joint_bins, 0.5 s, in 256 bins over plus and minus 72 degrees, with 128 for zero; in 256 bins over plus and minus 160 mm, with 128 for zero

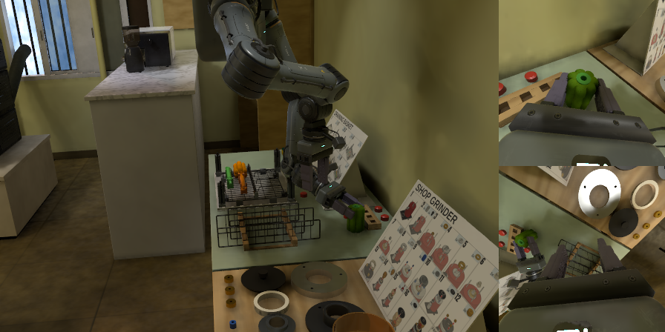R joints 29 70 -63 131 -77 -33 -1, 251 -307 249, 0 0 -100, -61 -80 0, 58. L joints 30 -1 -133 48 55 -32 -108, 379 -102 69, 79 -50 -37, -54 -84 0, 52. Torso joints 616. Base. Camera 248 -1535 742, -13 93 -34, 99 13 -4

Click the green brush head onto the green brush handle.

128 128 128 128 128 128 128 157 132 138 138 152 132 127 109 112 128 128 128 128
